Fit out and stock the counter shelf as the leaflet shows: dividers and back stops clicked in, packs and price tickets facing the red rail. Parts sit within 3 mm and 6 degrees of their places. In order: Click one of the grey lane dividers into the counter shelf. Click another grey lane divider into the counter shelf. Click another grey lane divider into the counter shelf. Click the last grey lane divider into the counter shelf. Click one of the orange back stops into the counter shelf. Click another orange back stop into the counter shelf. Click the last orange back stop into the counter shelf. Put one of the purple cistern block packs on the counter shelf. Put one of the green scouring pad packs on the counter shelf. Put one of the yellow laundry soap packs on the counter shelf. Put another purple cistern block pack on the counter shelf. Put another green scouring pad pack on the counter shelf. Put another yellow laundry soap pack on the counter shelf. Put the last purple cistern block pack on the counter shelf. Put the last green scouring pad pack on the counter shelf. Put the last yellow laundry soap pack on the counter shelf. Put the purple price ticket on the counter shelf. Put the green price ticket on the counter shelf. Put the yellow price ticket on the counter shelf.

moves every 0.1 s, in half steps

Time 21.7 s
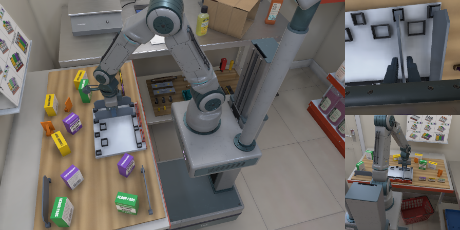C550 R448715434501600500476500597016e501589420

R500468500
R501440498500498500500
R505412491500492500500
R516406469500482500500
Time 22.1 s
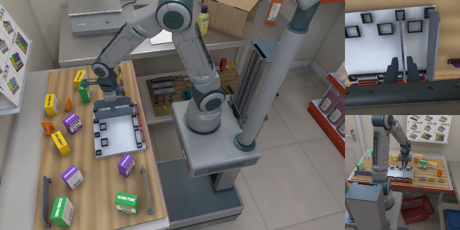C550 R448704434501600500474500597016e510585421

R534426431500466500500
R548454400499452497508
R552476387499446497500
R552488387500442500500
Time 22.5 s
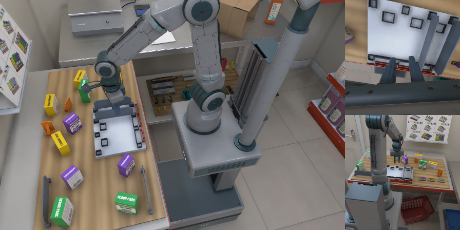C550 R456693416501600500446500584024e525580422

R554496388500440500500
R554500388498438499500
R552504389498438499500
R551506391498438499500
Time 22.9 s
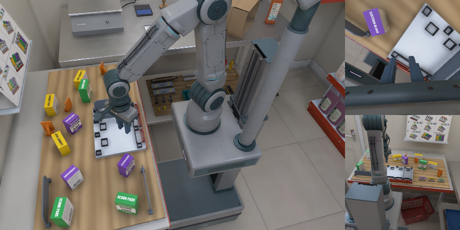C550 R467693393500600500415500553024e530579421

R554508390498438499500
R554512390498438499500
R554518390500440500500
R551524391500444500500
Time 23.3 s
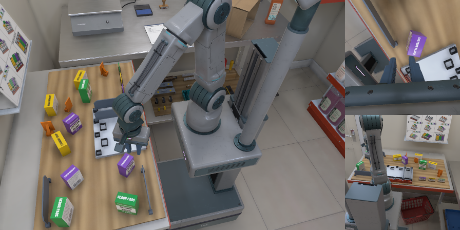C550 R478695371500600501401500511024e529580415

R550530395498450499500
R544534410498458499500
R529534438498470499500
R516528468498482499500
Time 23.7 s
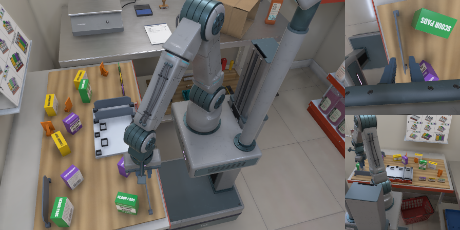C550 R487702352501600501402501481024e524583405

R504516489
hold
R500500500500500500500
hold
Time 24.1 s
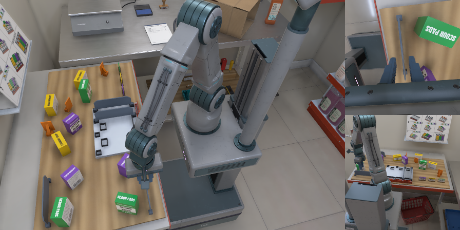C550 R488704351501600500403501477024e523584403

hold
R499514504
R498532506500498500500
R498554506
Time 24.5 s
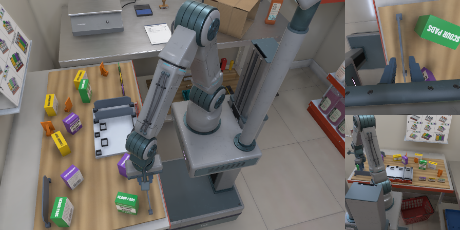C550 R488708351501600500403501476024e521585402

R500564506501498503500
R499558504e482520463
R499540502e487516472
R500520500e493508485
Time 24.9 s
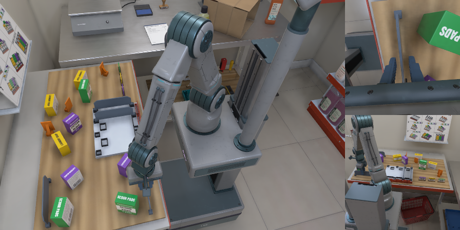C550 R488718352500600501403500476024e517588395

R500506500500500500476
hold
hold
hold
R499496502
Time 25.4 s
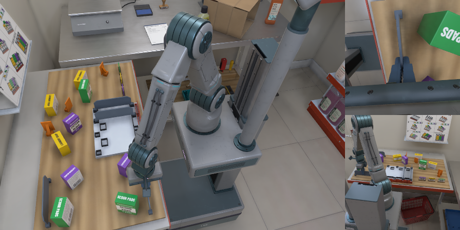C550 R488719352500600501403500476003e516589394

R499478502500502500500
R499454502498506499500
R499422504498512499500
R496396511500520500500
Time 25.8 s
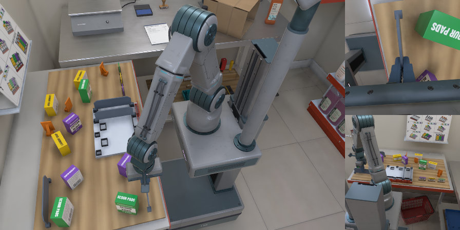C550 R487710352500600500402500480003e521585400

R486384527500530500500
R474388546501538498500
R461416571501548498500
R451446586501556498500
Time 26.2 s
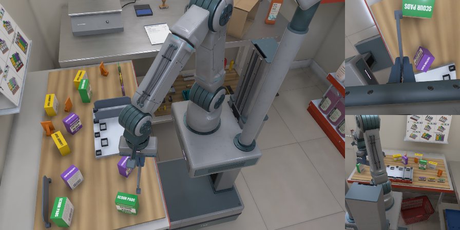C550 R483688361500600500400500507003e531580415

R447476598502562501500
R444494599502566501500
R446508600502566501500
R447516598500566500500
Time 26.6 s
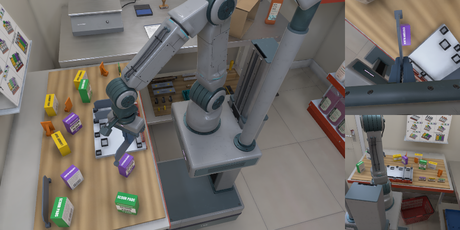C550 R471686381500600500414500551003e533579421

R447526598500564500500
R445532597502564501500
R445542597502562501500
R448550594502558501500
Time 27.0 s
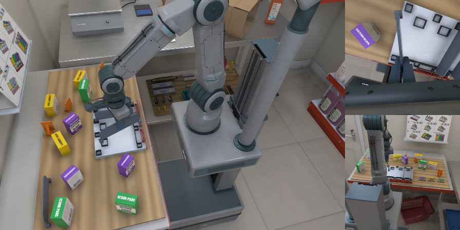C550 R460692401501600500446500584003e527580421

R454564585500550500500
R461570571501542503500
R474564548501528503500
R487548523502516501500
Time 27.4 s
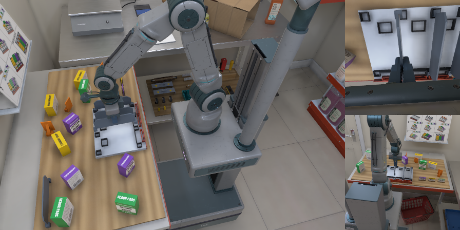C550 R452706416500600500473500596003e513584418

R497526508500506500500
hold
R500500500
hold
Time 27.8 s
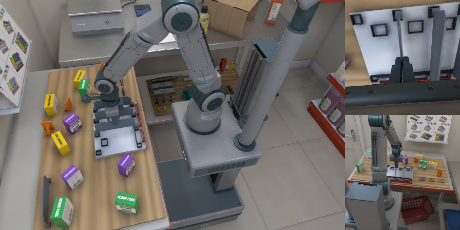C550 R452709417500600500476500597003e510585417

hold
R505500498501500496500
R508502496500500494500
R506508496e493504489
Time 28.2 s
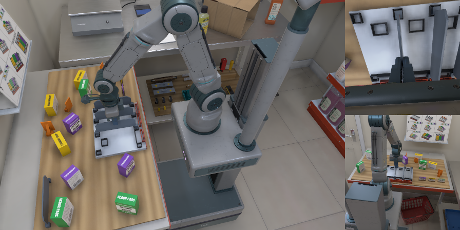C550 R453709416502600501476500597003e510585416

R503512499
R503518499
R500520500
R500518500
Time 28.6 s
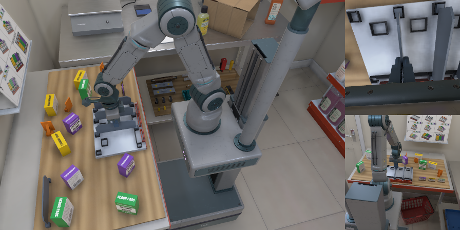C550 R453713416503600501476500597003e507586415

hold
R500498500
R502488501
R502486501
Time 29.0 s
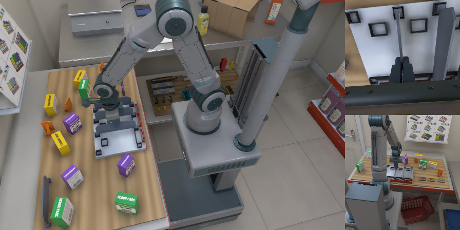C550 R453713416504600501476500597003e507587415

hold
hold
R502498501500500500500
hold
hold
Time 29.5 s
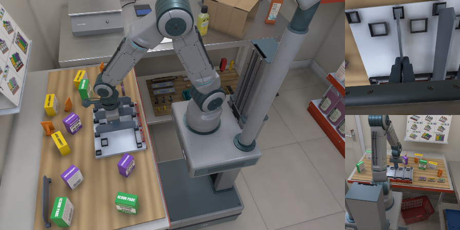C550 R453713416504600501476500597003e507587414

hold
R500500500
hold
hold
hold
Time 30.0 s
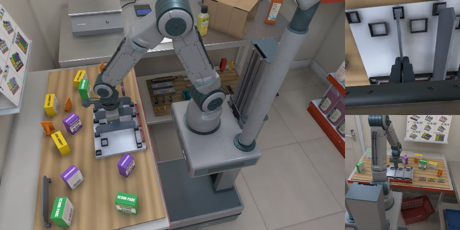C550 R453713416504600501476500597003e507587414

R500500500500500500513
hold
hold
hold
R500494500
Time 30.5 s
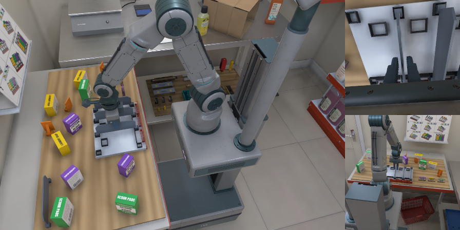C550 R453713416504600501476500597016e507587414

R502470501
R500444496499504502500
R487426478499512502500
R472426455500524500500
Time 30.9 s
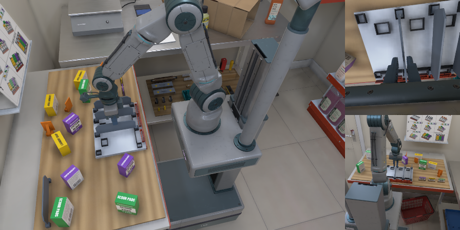C550 R452703415503600500480500598016e514584416

R452444429500538500500
R442464410500548500508
R434482401500552500500
R435490399500554500500
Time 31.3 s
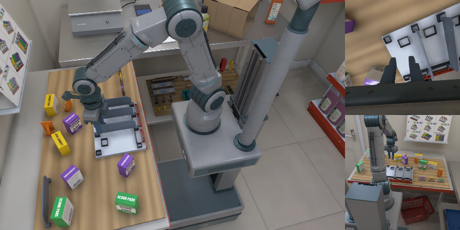C550 R441695398503600500511499599024e510586409

R436494402499556502500
R435496404499558502500
R435502404499558502500
R438506402499558502500
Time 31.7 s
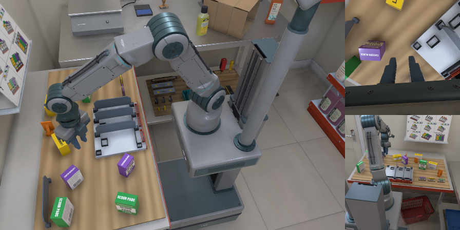C550 R427694377502600500550499587024e501594396

R438508402499558502500
R438510402499558502500
R435514404499556502500
R437520404502552501500
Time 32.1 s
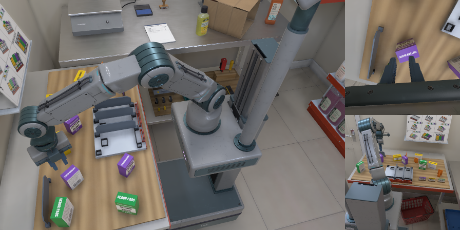C550 R414696357501600500581499559024e492607383

R440526408502546501500
R449532419499540502500
R464532446499530502500
R479528471499518502500
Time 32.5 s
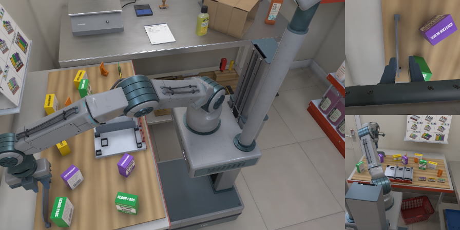C550 R403702341501600501594499533024e483625373

R490516488
R497506497
hold
hold
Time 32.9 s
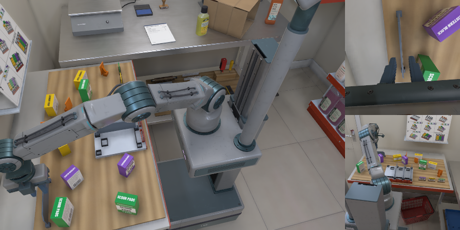C550 R402704339500600501595499530024e481628372

R497514501500502500500
R495532502500504500500
R494552504
R496562505500502500500
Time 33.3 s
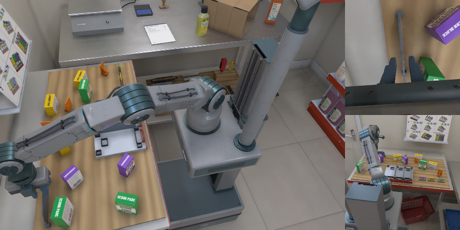C550 R401710340501600501596499528024e480630372

R499556504
R499540502
R500520500
R500506500500500500476
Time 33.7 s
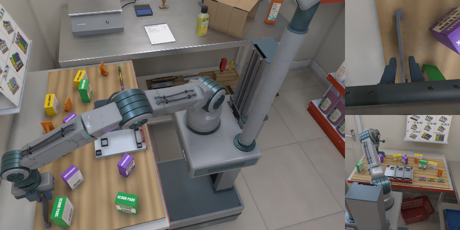C550 R401719340501600501596499528024e479633371

hold
hold
hold
R500496500
R500476500
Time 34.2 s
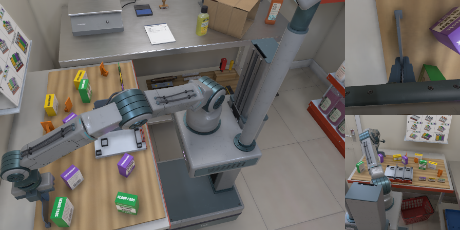C550 R401719340501600501596499528003e479633371

R500450500e510482502
R500414500e512472507
R503390503500498500500e516462514
R518384520500484500500e530436524
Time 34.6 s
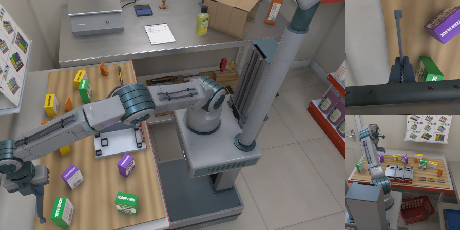C550 R401703340500600501596500528003e481628372

R540396541500468500500e546414530
R564430562500454500500
R580466579501444498500
R586490585501436498500
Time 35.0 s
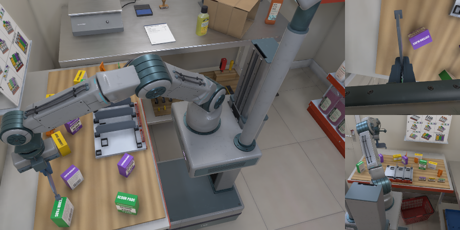C550 R413688352500600500583500556003e493608380

R587500583501434498500
R585508581501432498500
R583512582503432499500
R581516581502432501500
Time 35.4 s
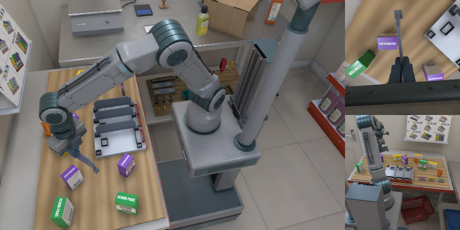C550 R431689369500600500547500588003e506593394

R583520582500434500500
R583528582501436498500
R582538579501438498500
R574556572501446498500
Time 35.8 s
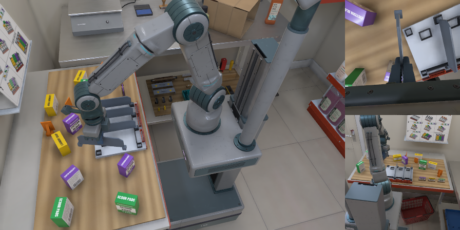C550 R448695385500600500502500600003e515585407

R563568562500454500500
R539564538500470500500
R517550517500484500500
R504530506503492499500
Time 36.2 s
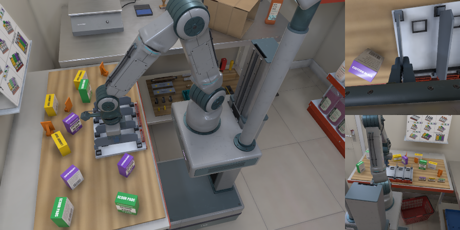C550 R457708394500600500478500598003e515585410

hold
R500500500500500500500
hold
hold
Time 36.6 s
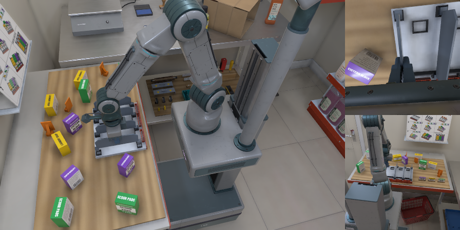C550 R457709394501600500477500597003e514585409

R502510501
R502522501
R502526501500498500500
R501524498
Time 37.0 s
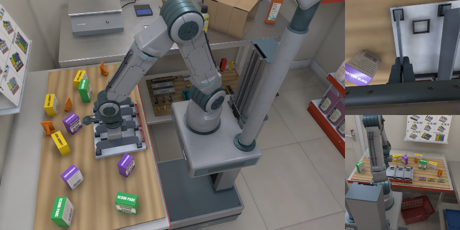C550 R458713394501600500476500597003e511586408

R500522500
R500522500
R500516500
hold
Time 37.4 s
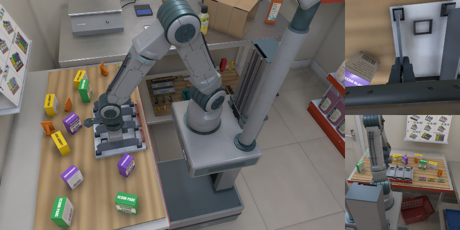C550 R458715394500600500476500597003e509587407

R498506499
R500498500
R500496500
hold
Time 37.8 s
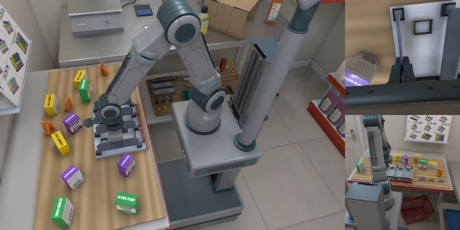C550 R458715394500600500476500597003e510587407

hold
R500500500500500500500
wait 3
R500500500500500500513
hold
hold
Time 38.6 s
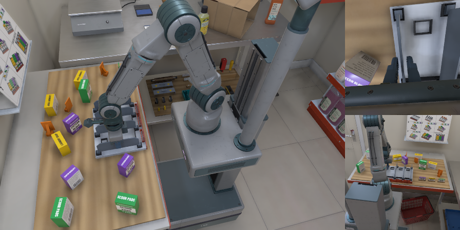C550 R458715394500600500476500597016e510587407

hold
R500490500
R500468500
R497438503500504500500
R490408509500512500500
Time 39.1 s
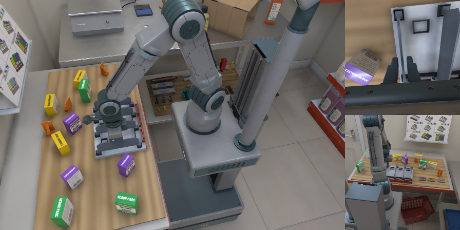C550 R458709394500600500477500597016e514585409

R473404522500526500500
R444428548500546500500
R422460567501562498508
R413482574501570498500
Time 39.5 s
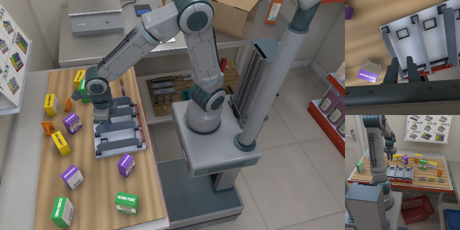C550 R448694403500600500507500600018e517583414

R415492573500572500500
R418498572499574502500
R419502570499574502500
R419506570502574501500
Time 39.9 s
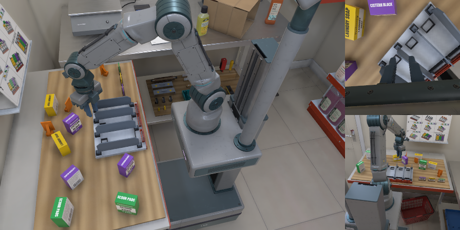C550 R430693418501600500556500583024e504588412

R419510568502574501500
R419512568500574500500
R421514569499572502500
R419518570501572503500
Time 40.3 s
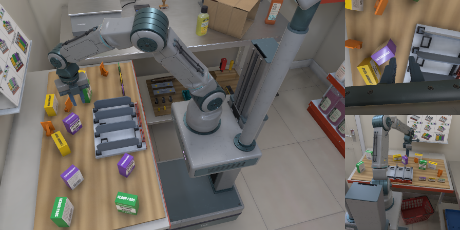C550 R413695432501600500591499542024e489598410

R419526568502570501500
R420532566500564500500e419574511
R431536560499554502500
R452536542499540502500
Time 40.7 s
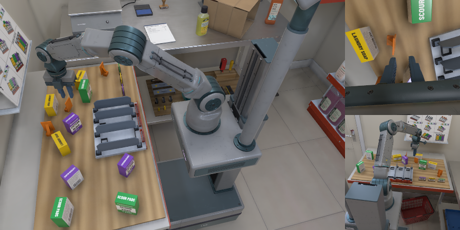C550 R397701446501600500600499497024e472612413

R475530523501524503500
R489516507501510503500
R497504501
hold
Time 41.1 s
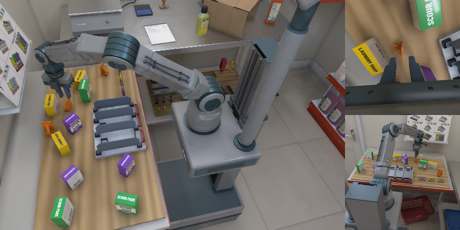C550 R394705448500600500599500485024e468616414

R502500501500500500500
R500506500
R500522500500504500500
R500536500498506499500
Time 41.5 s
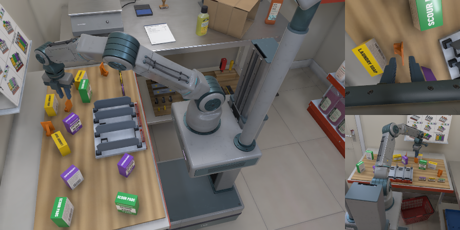C550 R394707449500600500599500484024e468617414

R500542500
R500536500
hold
R500504500502500501476
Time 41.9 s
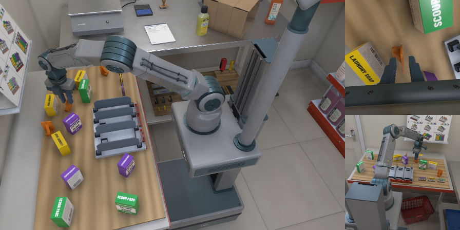C550 R394714449501600500598499482024e466620414

hold
R500500500500500500500
hold
R503492499500498500500
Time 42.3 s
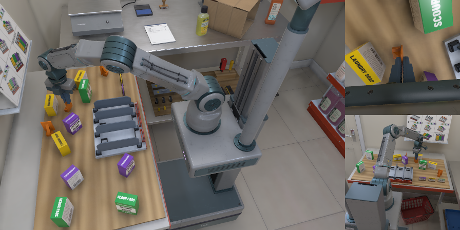C550 R394714449501600500598499482003e466620414

R508472496500496500500
R525446494500492500500
R559424490500482500500
R590416482500474500500
